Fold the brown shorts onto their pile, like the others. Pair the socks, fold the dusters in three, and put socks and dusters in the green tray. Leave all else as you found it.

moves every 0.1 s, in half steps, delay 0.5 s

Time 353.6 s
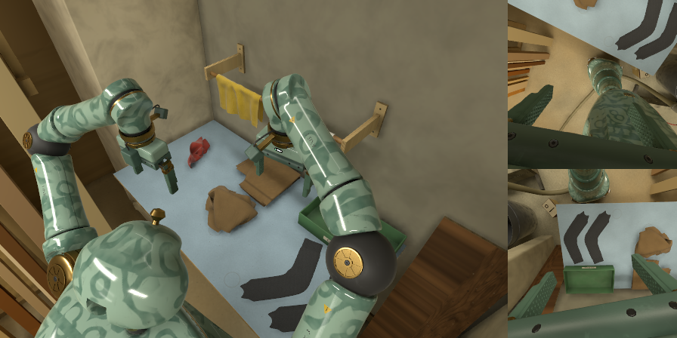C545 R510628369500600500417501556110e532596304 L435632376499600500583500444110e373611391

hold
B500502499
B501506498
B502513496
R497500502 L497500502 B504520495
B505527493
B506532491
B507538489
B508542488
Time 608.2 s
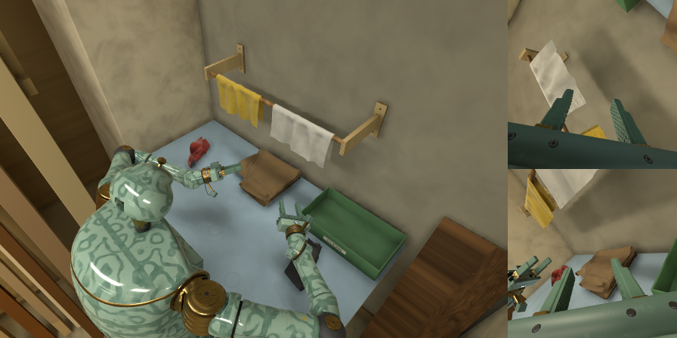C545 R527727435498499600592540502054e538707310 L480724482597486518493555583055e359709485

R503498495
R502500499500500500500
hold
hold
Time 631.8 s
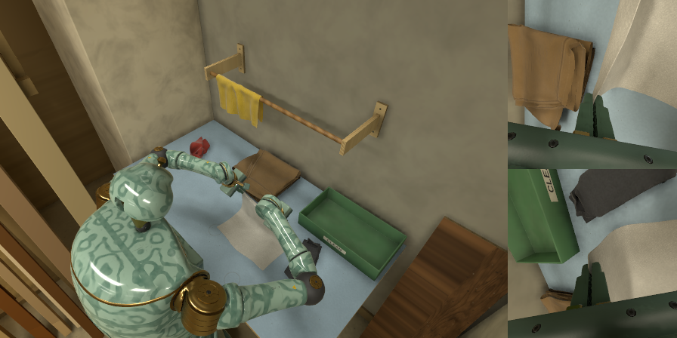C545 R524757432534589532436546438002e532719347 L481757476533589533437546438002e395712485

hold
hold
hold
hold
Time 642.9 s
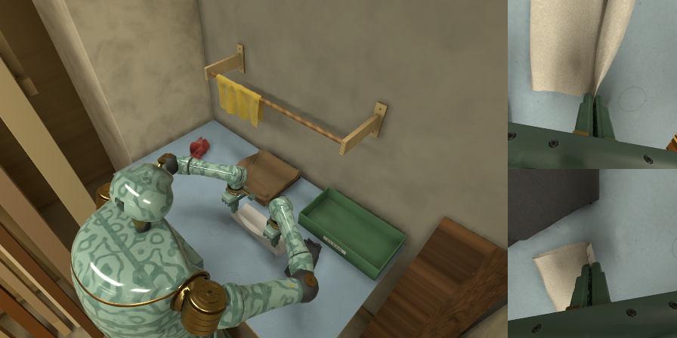C545 R512773419491599491429487431003e529723351 L471773461491599491429487431002e404717481

R519526518492500506500 L518524519493500508500
R518528516492500506500 L517528518492500506500
R516528513495500507500 L514528514494500505500
R510524510497500502500 L509526508498500504500
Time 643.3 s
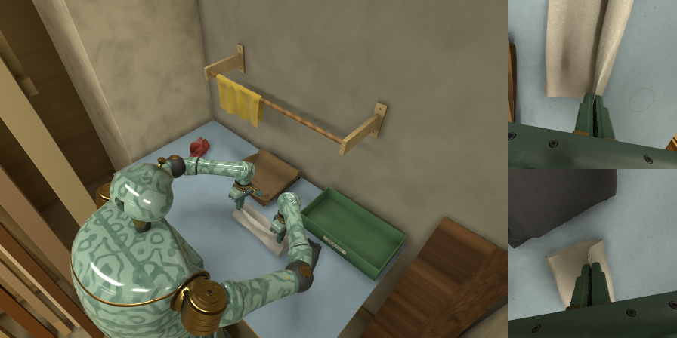C545 R518776424485598485430479432003e526722358 L476776467485598485430479432002e411717478

R505520503498500501500 L505520506500500503500
R501510502 L501510502
L500502500
hold
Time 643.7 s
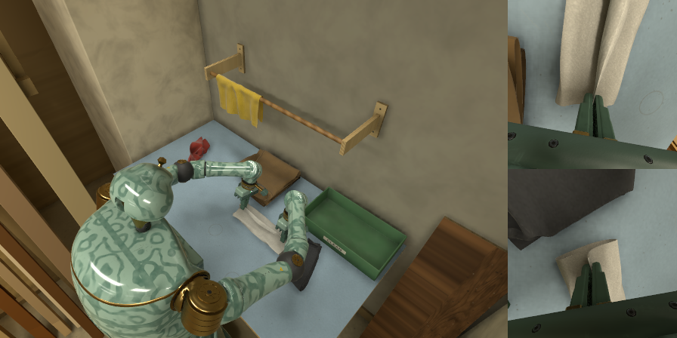C545 R522782428479595479432470433003e519723369 L481782471479596479431470434002e421719471

R499500498
hold
hold
hold
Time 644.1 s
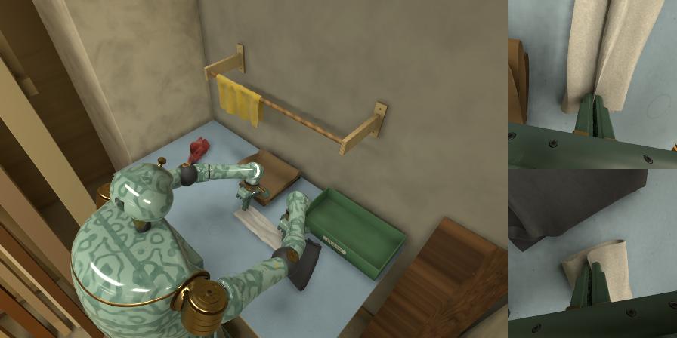C545 R523785429478595478432469433003e517723371 L482785472478595479432470434002e424720468

R503496500502500499517 L501498502502500499517
R508496507505500493519 L508496507505500493519
R518498516512500486500 L518498516513500487500
R524500524519500479500 L524500524518500481500
R527498524523500477500 L526498526521500478500
R524492524521500478500 L523492523523500477500
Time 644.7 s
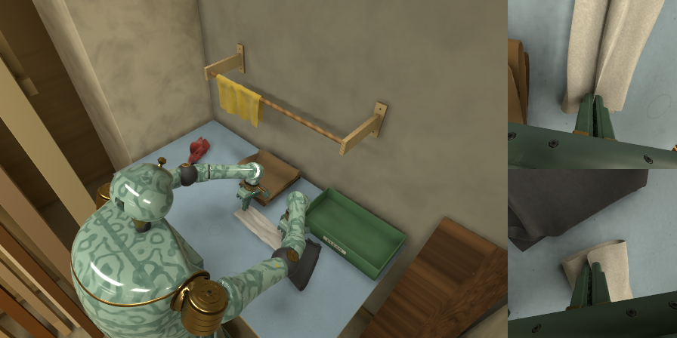C545 R523785429478595478432469433005e517723371 L482785472478595479432470434002e424720468

R515480516516500482500 L514480514518500481500
R506466508514500486504 L507468505513500484504
R503458500513500487500 L504458502511500488500
R500458500513500487504 L501458502511500488503
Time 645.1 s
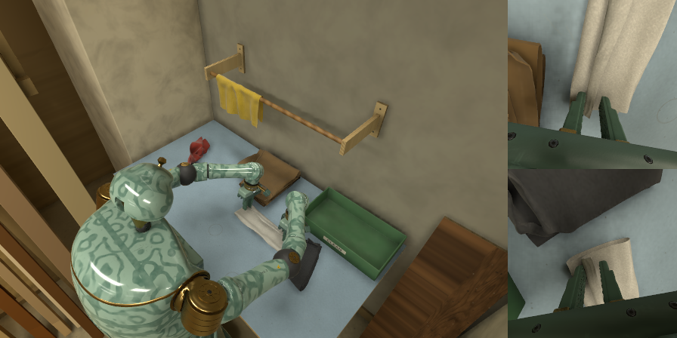C545 R527785433489599488429484431022e520724368 L486785476488599489429484431021e421720470

R497460500513500487500 L497460500514500486500
R494462499514500486503 L495462497515500483503
R492464496513500484500 L493462495513500484500
R488464494513500484503 L492464493514500486504
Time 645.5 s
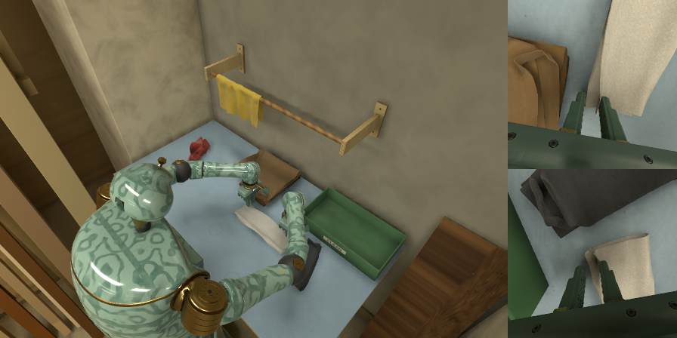C545 R530781436500600499428500430025e522724364 L488781479500600500428500430026e416720474

R483464495516500485500 L488464492516500485500
R481464492516500485504 L484464490516500485503
R477466490514500486500 L482466487514500486500
R477466490513500484500 L480468485514500486500
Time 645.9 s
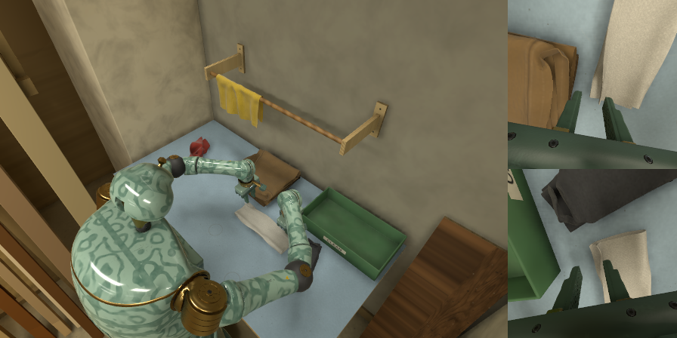C545 R530773436510599510429514431032e527722358 L488773478511599510429515431032e410717478

R481474492510500487500 L483474485511500488500
R484480492508500491500 L487480490508500491500
R492490496505500496500 L493490495
hold
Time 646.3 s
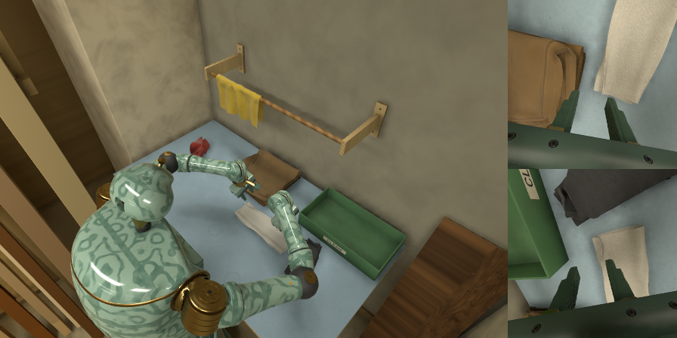C545 R526765435521595521432530433039e529721352 L486765477522595521432530433039e403715482

hold
hold
B500501500
B501507503
